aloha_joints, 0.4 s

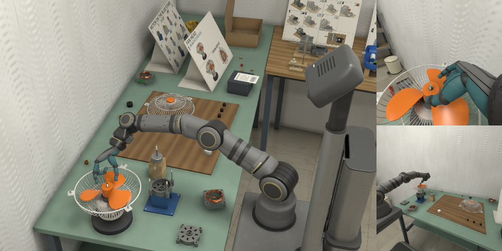R joints 17 60 16 43 40 68 -34, 644 57 188, -27 59 -76, 91 42 0, 35, tips 13 7 104, 13 72 105, 5 36 62. Torso joints 534. Base. Camera 58 1155 1297, 21 -78 -59, -97 -25 -1
[0.305, 1.056, 0.282, 0.748, 0.696, 1.193, -0.595, 0.43, 0.013, 0.007, 0.104, 0.013, 0.072, 0.105, 0.005, 0.036, 0.062, 0.534, 0.000, 0.000, 0.000]

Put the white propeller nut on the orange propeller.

[0.483, 0.781, 0.263, 1.070, 0.697, 1.145, -0.713, 0.32, 0.013, 0.014, 0.104, 0.013, 0.065, 0.105, 0.005, 0.036, 0.062, 0.534, 0.000, 0.000, 0.000]
